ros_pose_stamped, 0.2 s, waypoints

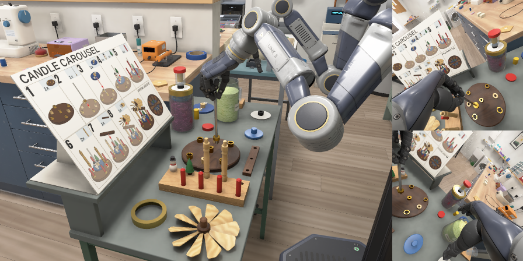R 451 -170 1038, 0 0 -100, 100 9 0, 96, tips 15 -12 123, 21 106 124, 4 106 125, -13 107 122, -28 104 102. L 505 76 1036, 0 -14 -99, -100 -8 1, 0, tips 15 -38 125, 24 -49 125, 6 -53 126, -10 -40 62, -21 -40 56. Base. Camera 350 927 1380, 22 -85 -47, -97 -23 -2
right_pose: {position: {x: 0.4515, y: -0.1704, z: 1.0384}, orientation: {x: 0.676, y: 0.737, z: 0.000, w: 0.001}}
right_gripper: {position: 0.0960}
right_thumb: {thumb_x: 0.0149, thumb_y: -0.0120, thumb_z: 0.1231}
right_index: {index_x: 0.0211, index_y: 0.1056, index_z: 0.1242}
right_middle: {middle_x: 0.0040, middle_y: 0.1063, middle_z: 0.1253}
right_ring: {ring_x: -0.0125, ring_y: 0.1067, ring_z: 0.1216}
right_little: {little_x: -0.0282, little_y: 0.1044, little_z: 0.1022}
left_pose: {position: {x: 0.5048, y: 0.0759, z: 1.0356}, orientation: {x: 0.732, y: -0.677, z: 0.048, w: 0.050}}
left_gripper: {position: 0.0000}
left_thumb: {thumb_x: 0.0149, thumb_y: -0.0383, thumb_z: 0.1245}
left_index: {index_x: 0.0240, index_y: -0.0488, index_z: 0.1250}
left_middle: {middle_x: 0.0062, middle_y: -0.0535, middle_z: 0.1262}
left_ring: {ring_x: -0.0099, ring_y: -0.0401, ring_z: 0.0619}
left_little: {little_x: -0.0214, little_y: -0.0395, little_z: 0.0561}
base: {forward: 0.0000, left: 0.0000, turn_left: 0.000}

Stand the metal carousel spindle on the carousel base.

right_pose: {position: {x: 0.4514, y: -0.1704, z: 1.0383}, orientation: {x: 0.676, y: 0.737, z: 0.000, w: 0.001}}
left_pose: {position: {x: 0.5225, y: 0.0543, z: 1.0302}, orientation: {x: 0.724, y: -0.686, z: 0.050, w: 0.047}}
left_thumb: {thumb_x: 0.0151, thumb_y: -0.0422, thumb_z: 0.1235}
left_index: {index_x: 0.0231, index_y: -0.0477, index_z: 0.1249}
left_middle: {middle_x: 0.0061, middle_y: -0.0509, middle_z: 0.1251}
left_ring: {ring_x: -0.0100, ring_y: -0.0403, ring_z: 0.0624}
left_little: {little_x: -0.0208, little_y: -0.0395, little_z: 0.0566}
base: {forward: 0.0001, left: -0.0001, turn_left: 0.000}
